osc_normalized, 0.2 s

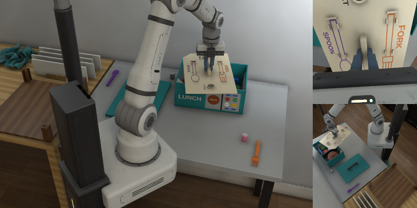R 521 184 254, -1 0 -100, 83 -55 -1, 11. Base. Camera -426 -898 1177, 42 67 -62, 84 -54 -1

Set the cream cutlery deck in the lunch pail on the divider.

[0.128, 0.101, 0.014, -0.003, 0.007, 0.389, 1.00, 0.000, 0.000, 0.000]
